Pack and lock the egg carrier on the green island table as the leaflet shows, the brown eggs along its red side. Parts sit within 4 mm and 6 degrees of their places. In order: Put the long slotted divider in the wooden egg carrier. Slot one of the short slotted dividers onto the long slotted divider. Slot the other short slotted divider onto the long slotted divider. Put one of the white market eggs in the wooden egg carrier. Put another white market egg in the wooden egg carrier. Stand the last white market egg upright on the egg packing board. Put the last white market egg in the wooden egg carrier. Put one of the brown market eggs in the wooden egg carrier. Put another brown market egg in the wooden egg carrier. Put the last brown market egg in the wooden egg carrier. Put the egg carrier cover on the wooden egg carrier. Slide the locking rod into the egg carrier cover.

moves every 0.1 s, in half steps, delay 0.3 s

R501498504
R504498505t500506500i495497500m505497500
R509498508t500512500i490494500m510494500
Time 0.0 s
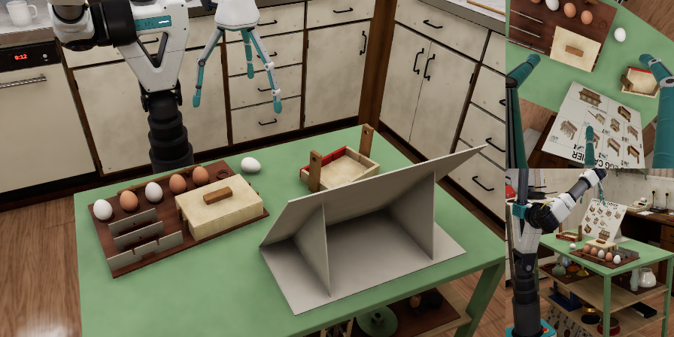C537 R489605451500600500595500530175t500404700i583548700m417548700e403546481

R513498508t500511500i490494500m510494500
R516498510t500511500i491495500m509495500
R513498508t500511500i490495500m510495500
Rt500511500i491495500m509495500
Rt500511500i491495500m509495500
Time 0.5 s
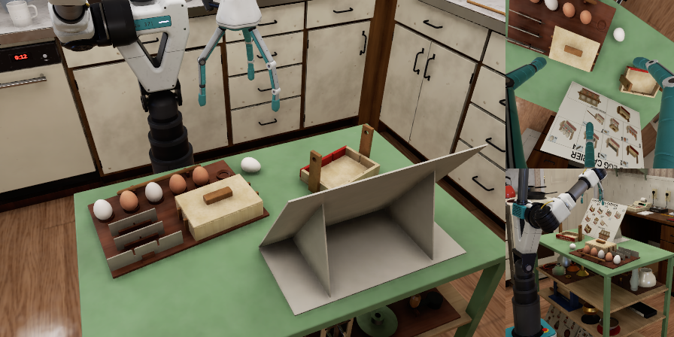C537 R490605452500600500595500530156t500415700i573542700m427542700e404547482

Rt500511500i491494500m509494500
Rt500511500i491494500m509494500
Rt500511500i490494500m510494500
Rt500511500i490495500m510495500
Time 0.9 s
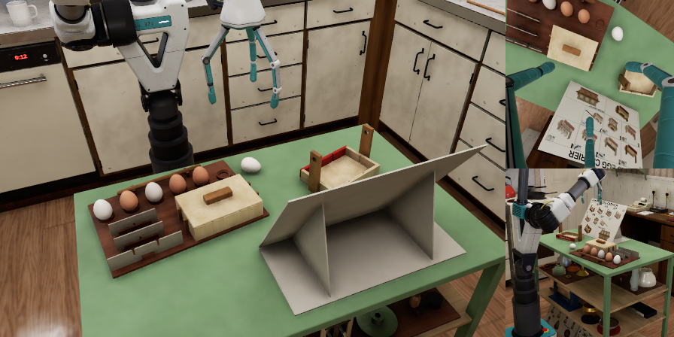C537 R491605453500600500595500530128t500430700i561536700m439536700e405547482

R501498504t500511500i490495500m510495500
R504498505t500512500i490494500m510494500
Rt500512500i490494500m510494500
R502496506t500512500i490494500m510494500
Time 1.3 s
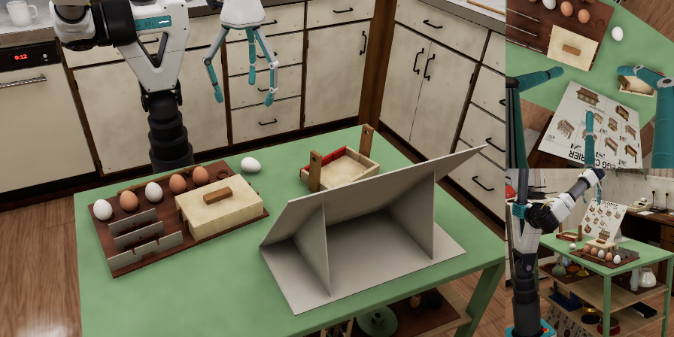C537 R491605453500600500595500530098t500446700i548528700m452528700e405547482

Rt500512500i489494500m511494500
R501498504t500513500i489494500m511494500
Rt500513500i489494500m511494500
Rt500513500i489493500m511493500
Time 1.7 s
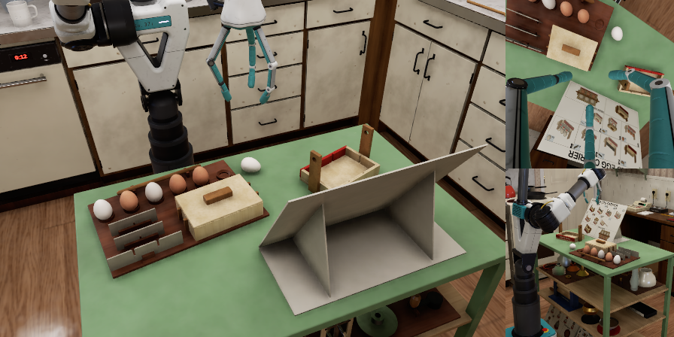C537 R492605453500600500595500530067t500462700i535520700m465521700e405547482

Rt500506500i489493500m511493500
Rt500506500i495497500m505497500
Rt500502499
Rt500508498i492496497m508496497 B500504501
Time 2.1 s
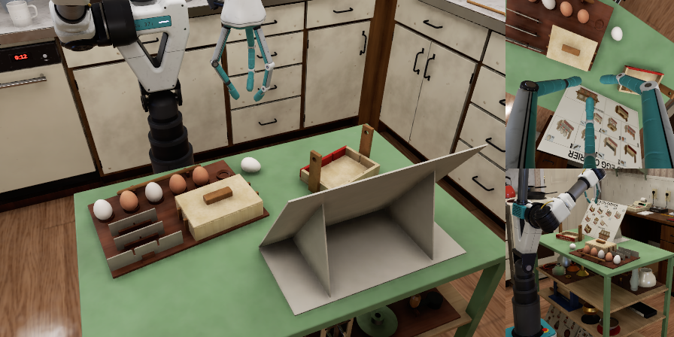C537 R492604453500600500595500530033t500479700i521512700m479512700e405547482

Rt500501500i498499500m502499500 B499512503
Rt500504499i494497498m506497498 B498524505
Rt500497501i502501501m498501501 B497535508
B496545511
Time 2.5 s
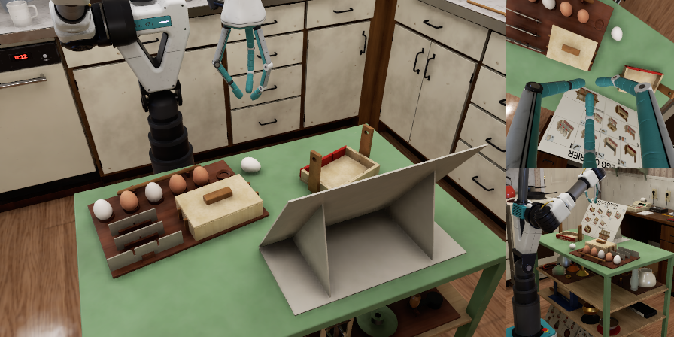C537 R492604453500600500595500530018t500486699i514508699m486508699e406547482

B496552513
B495558514
B495562515
B494565516
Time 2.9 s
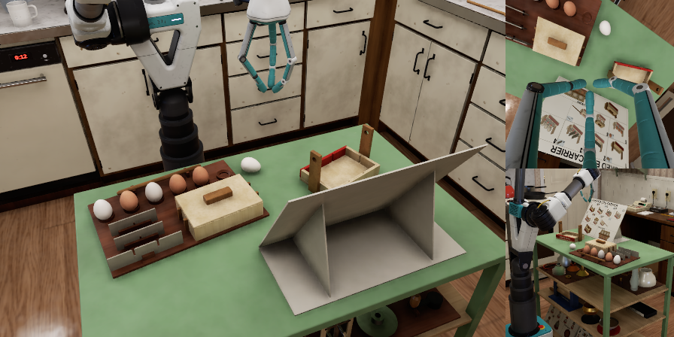C537 R508604460500600500595499532015t500486699i512507699m488507699e423547488

B494565516
B494564516
B495561515
B495556514
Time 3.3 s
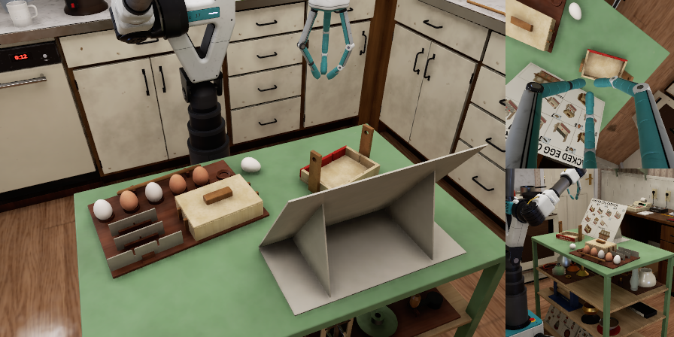C537 R539605476500600500593500537017t500485700i513507699m487507699e452547499

B496548512
B497540510
B498530508
B498520505
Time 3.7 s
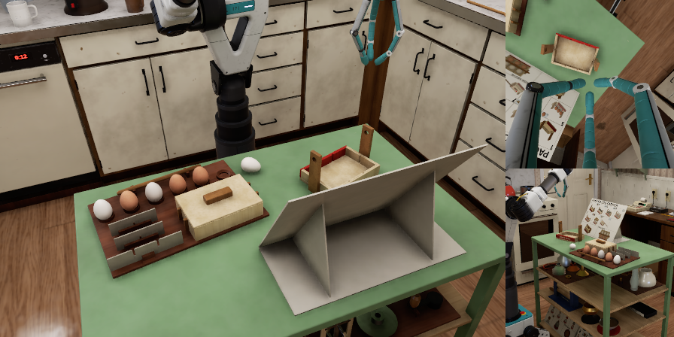C537 R569605492500600500591500541017t500485700i513507699m487507699e479547511

hold
R489496499
hold
hold
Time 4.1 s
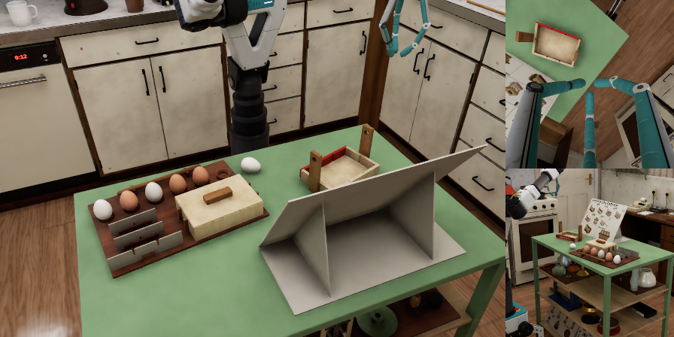C537 R585605501499600500590501543017t500485700i513507699m487507699e493547517

hold
hold
R503498503 B500500500
R501500497497500499500
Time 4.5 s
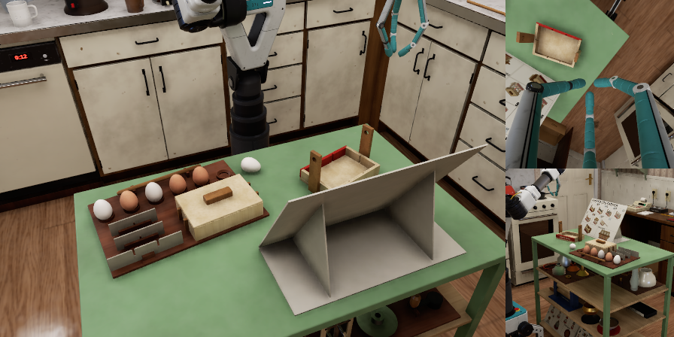C537 R583604500500600500590500543017t500485700i513507699m487507699e494547517

R503502489495500497500
R508508479492502494500
R515512468489502491500
R520516458484500488500
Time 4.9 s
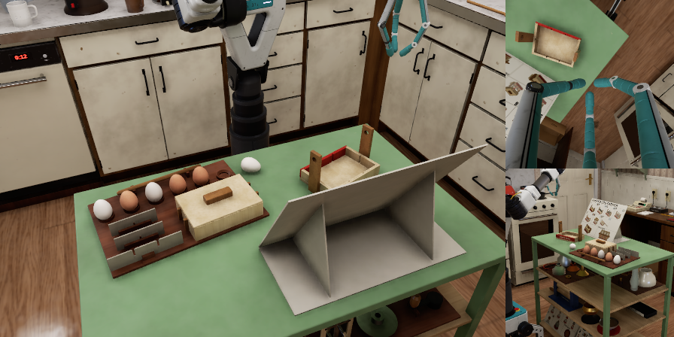C537 R584604500500600500590500543017t500485700i513507699m487507699e494547517

R523518446479500486500
R529520438475498481500
R532520431472496478500
R537520427469492476500
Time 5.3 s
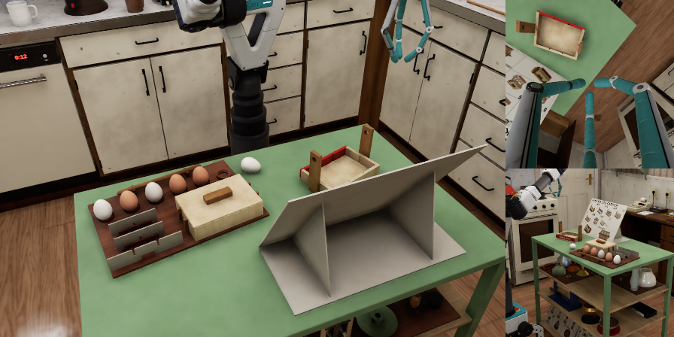C537 R586607494505600494591498542017t500485700i513507699m487507699e492548516

R541518426467488475500
R546516428464484472500
R551512437460478469500
R554512451460472469500e462540462
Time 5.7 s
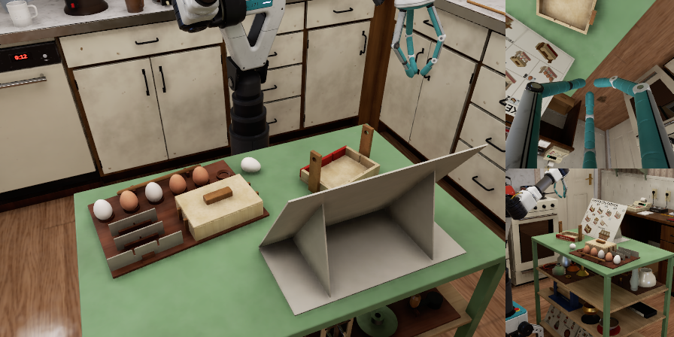C537 R592610481517596478589494545017t500485700i513507699m487507699e489550512

R557510469462464468500e460544460
R558510492464458467500e456544462
R558510517464450465500e450542463
R555508547466444465500e451542465
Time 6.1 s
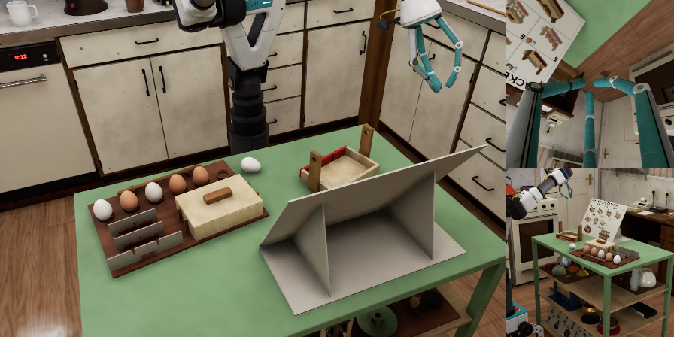C537 R602612467537584461581491558017t500485700i513507699m487507699e483555507

R548504571468438466500e447544467
R538492586470434466500e446544469
R525478591468432466500e444548470
R512456582466432465500e441542475
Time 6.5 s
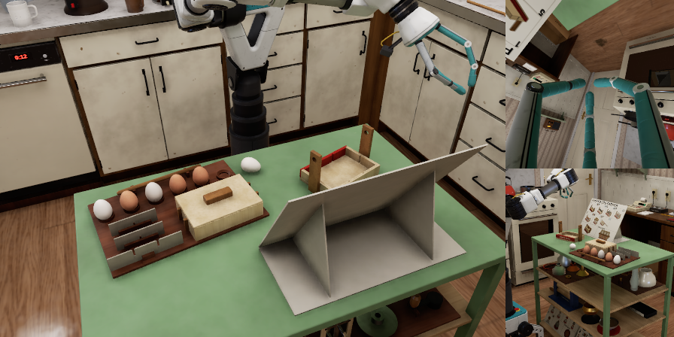C537 R616613470568562461555492583017t500485700i513507699m487507699e474563499

R495434563462434466500e440538477
R479420532456438468500e435536481
R463408495448444470500e436530485
R443412460442452477500
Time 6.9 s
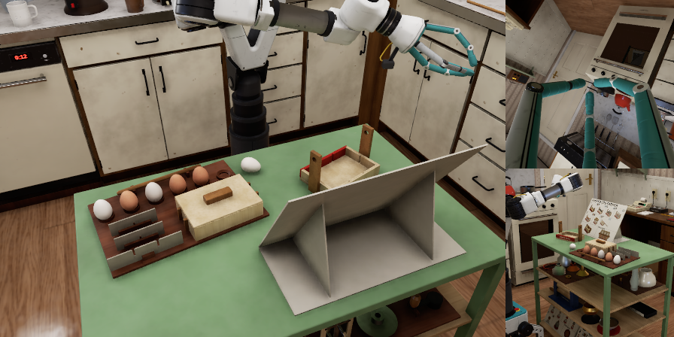C537 R621608484588542480522501598017t500485700i513507699m487507699e466568496

R424424426437460487500
R405448400434468498500
R386478381434476511500e441512498
R369512366438482524500e444550489
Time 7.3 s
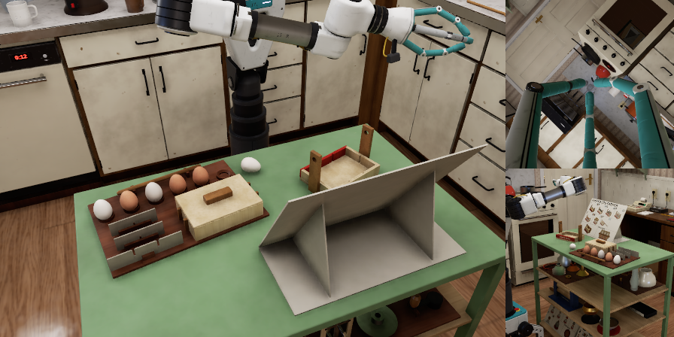C537 R616593487597524503490530595017t500485700i513507699m487507699e455572493

R345550346443490539500e446554488
R319578329451498551500e444540497
R302584335461504556500e447520504
R284588343470510562500e453512505
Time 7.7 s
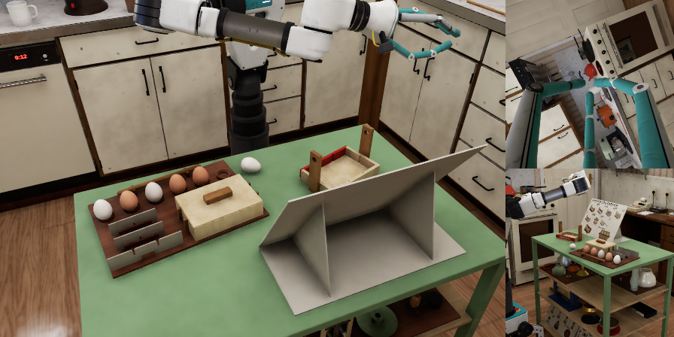C537 R598587469595529509474564573017t500485700i513507699m487507699e443572493

R268590352479514566500e458508507
R253590365488520567500e462510506
R242584383497524564500e464508505
R239572407503528562500e466508507
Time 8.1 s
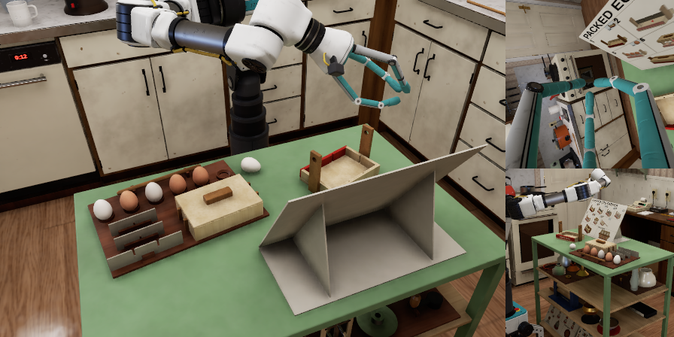C537 R562604437581558497453569555017t500485700i513507699m487507699e432577494

R241562434510530558500e469506508
R253554457513530555500e471508509
R270546477518530549500e479508507
R291536496520530542500e481508506
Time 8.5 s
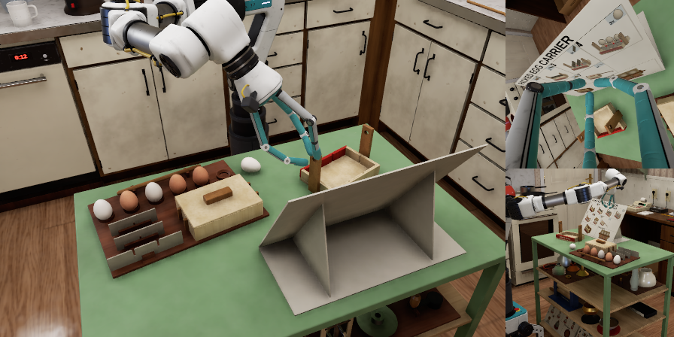C537 R508623412548586484437547562017t500485700i513507699m487507699e422579496

R316526509520528538500e487506506
R340518520519526532500e490504503
R367514524517522526500e492508502
R394510524515518520500
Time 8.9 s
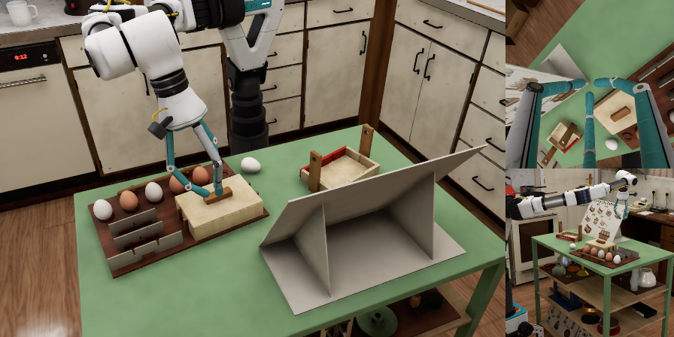C537 R465633407520597488441521578017t500485700i513507699m487507699e416581498

R419506524512514517500
R447502519508510512500
R473498513504506507500
R488498508
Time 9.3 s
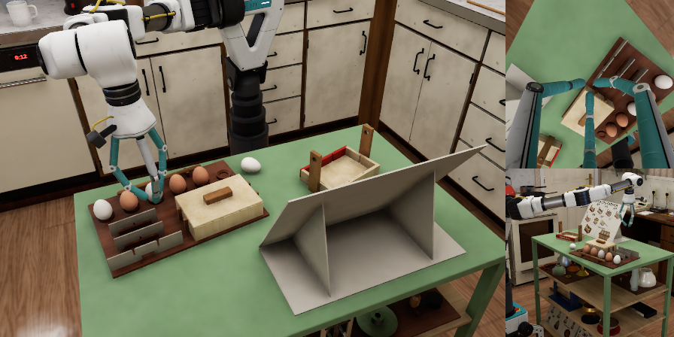C537 R441636411506600496449506586017t500485700i513507699m487507699e413581499

hold
hold
hold
hold
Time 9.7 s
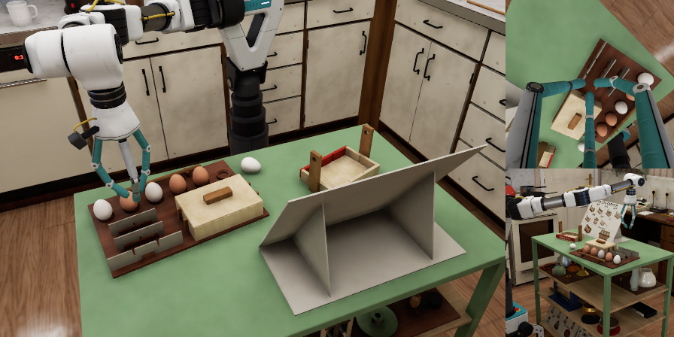C537 R434637413500600500453500588017t500485700i513507699m487507699e412581499

hold
R504496505
hold
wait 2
R499506504
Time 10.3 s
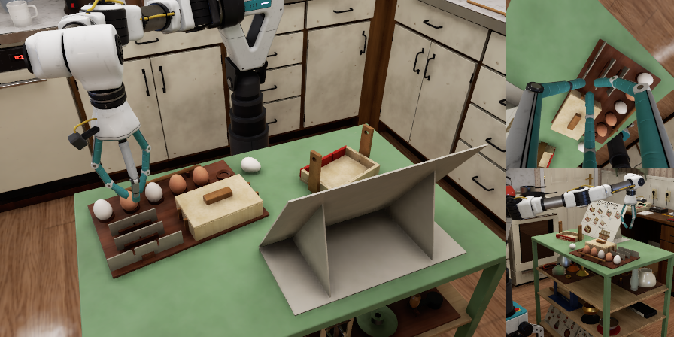C537 R434637413500600500453500588017t500485700i513507699m487507699e412581499

R499522504
R499548504
R499570504500502500500
R497588505
R497596505
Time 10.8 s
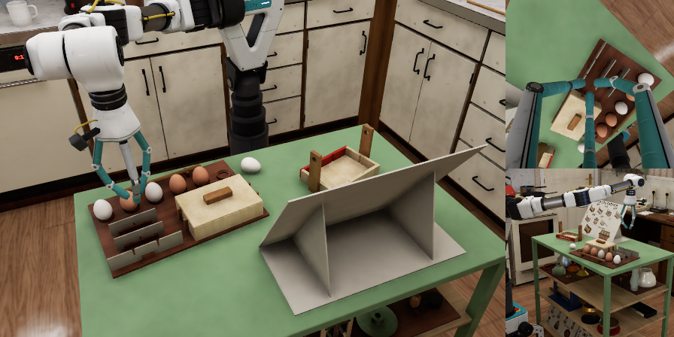C537 R434639413500600500453500588017t500485700i513507699m487507699e411583499

R496600506
R497596505
R497586505
R499574504
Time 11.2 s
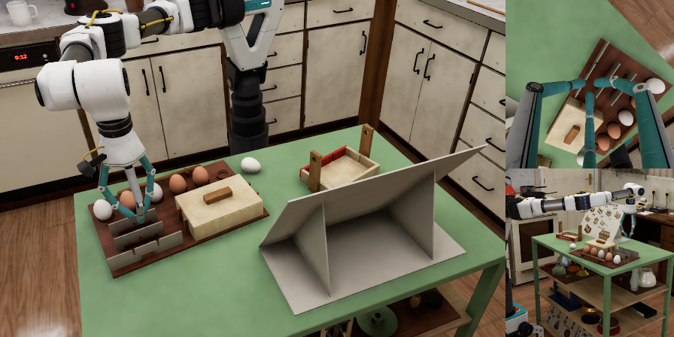C537 R433653413500600500454500589017t500485700i513507699m487507699e409588500

R501556504
R501538504
R501518504
hold
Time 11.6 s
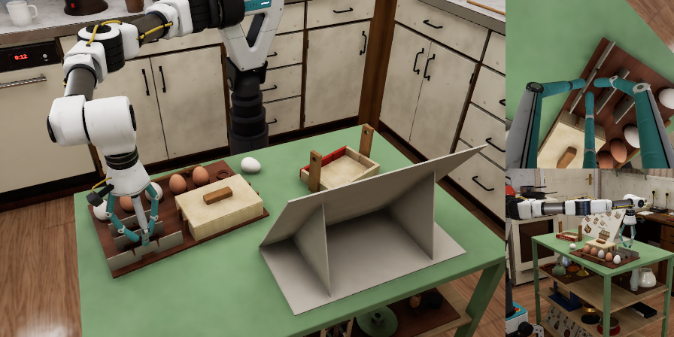C537 R433670413500600500454500589017t500485700i513507699m487507699e407595500

hold
hold
Rt500505500i496498500m504498500
R501496504500502500500
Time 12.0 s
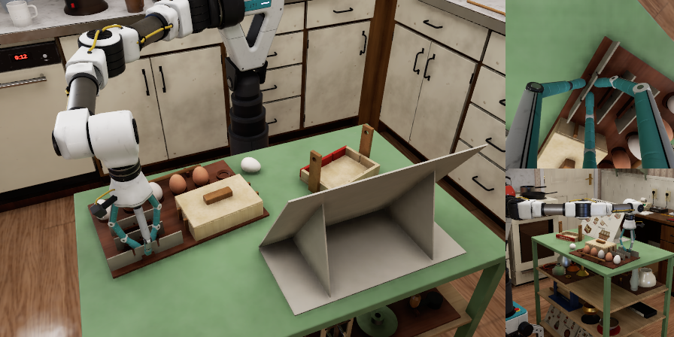C537 R433675413500600500454500589017t500485700i513507699m487507699e407597500

Rt500505500i496498500m504498500
Rt500505500i496498500m504498500
Rt500505500i496498500m504498500
Rt500500499i500499500m504497500
Rm504496500
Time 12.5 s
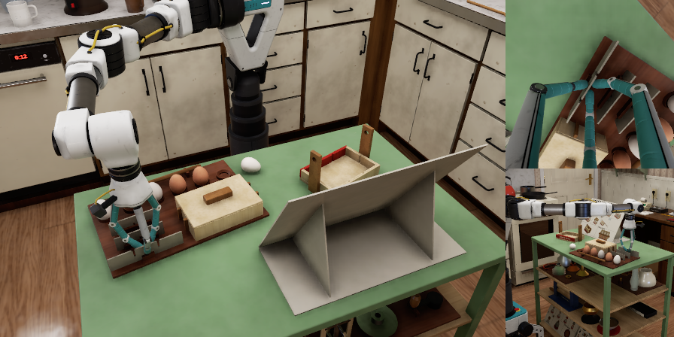C537 R433675413500600500454500589008t500490700i509505699m491505699e407597500

Rt500504499i498498499m501498499
Rt500516495i484491493m513491493
Rt500526490i472483486m526484485
Rt500531485i466478479m535478478
